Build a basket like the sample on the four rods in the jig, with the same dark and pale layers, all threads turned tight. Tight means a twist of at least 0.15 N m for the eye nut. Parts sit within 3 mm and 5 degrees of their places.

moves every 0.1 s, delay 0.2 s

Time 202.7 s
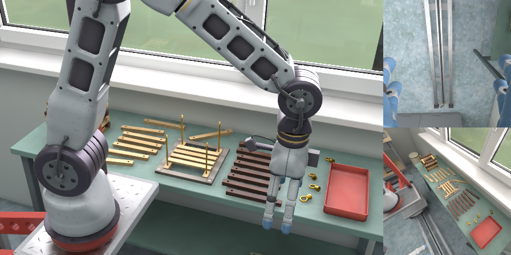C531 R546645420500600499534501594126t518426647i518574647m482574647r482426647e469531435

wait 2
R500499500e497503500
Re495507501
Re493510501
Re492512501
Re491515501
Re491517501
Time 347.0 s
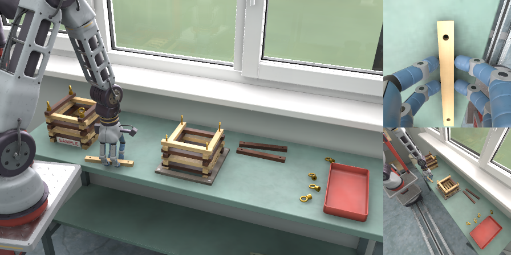C531 R434709548500600500482500402018t518483646i518517647m482517647r482484647e413558522

Rt500519491i500473486m500472485r500529485
Rt500520490i500472485m500471484r500530483
Rt500520490i500471484m500470484r500531483
R500499500
R500493500t500520490i500470484m500469483r500531483
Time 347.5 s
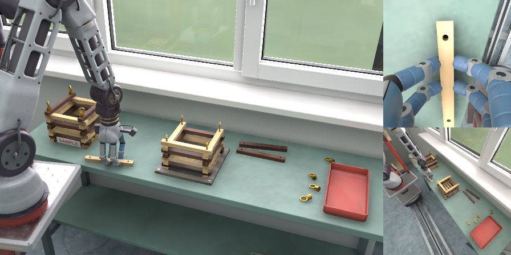C531 R434709548500600500482500402012t518486645i518514645m482514645r482486646e413558522

R500485500i500470483
R500471501500487500500r500532482
R500455501500465500500
R502442501500447500500
R507437501500440500500
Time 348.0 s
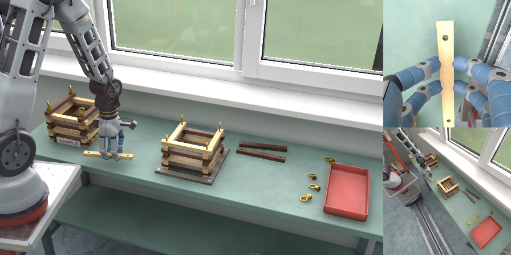C531 R434701548500600500493500400012t518486645i518514645m482514645r482486646e410555517

R518443504500440500500
R533456507500443500500
R547472511500444500500
R555486512500445500500
R558496513500444499500
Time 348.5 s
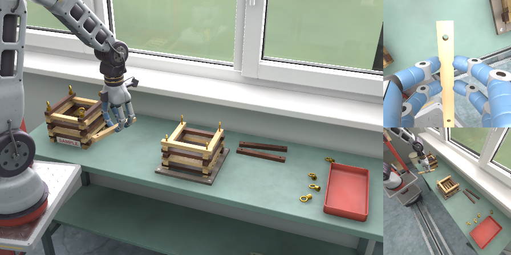C531 R443674550500600500581500441012t518486645i518514645m482514645r482486646e397546499

R560501513500443499500
R561502514500443499500
R562502514500442499500
R562502514500442499500
R559502513500441499500
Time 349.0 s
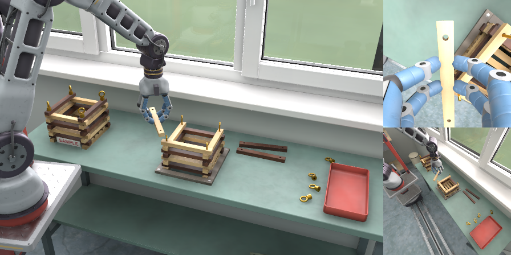C531 R473672557499600500594501535012t518486645i518514645m482514645r482486646e413552507

R554502512501443499500
R541501509501460499500
R527501506
R513500503
R505500501500500499500
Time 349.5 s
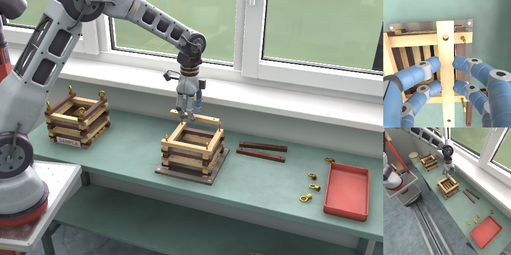C531 R499673562499600500535500594012t518486645i518514645m482514645r482486646e431564515

hold
hold
hold
R502501507
R504502512500501500500
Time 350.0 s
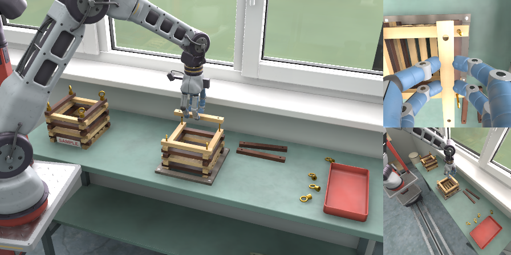C531 R502673563500600500534500594012t518486645i518514645m482514645r482486646e433565516

R505503513
R503503509
R502504506
R500506502
R500508500
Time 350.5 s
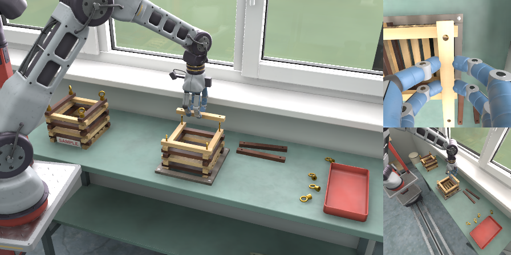C531 R503674568500600500535500594012t518486645i518514645m482514645r482486646e435568519

R500508499
R500506500
R500502500
hold
hold
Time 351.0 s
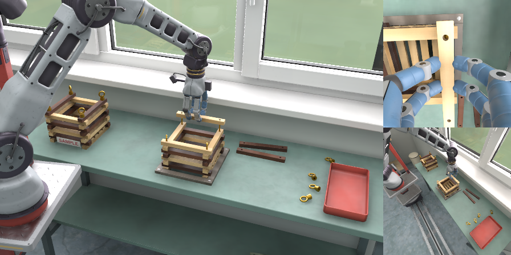C531 R503677568500600500535500594012t518486645i518514645m482514645r482486646e436569519

hold
R500509500
R500518500
R500521500
R500516500
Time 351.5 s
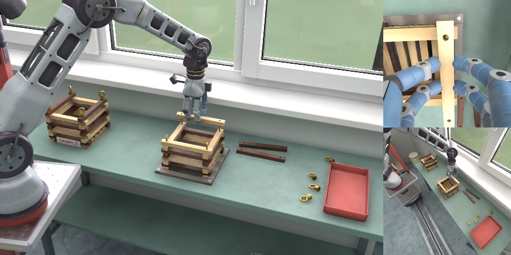C531 R503679568500600500535500594012t518486645i518514645m482514645r482486646e436569520

R500509500
hold
R500500500
hold
hold
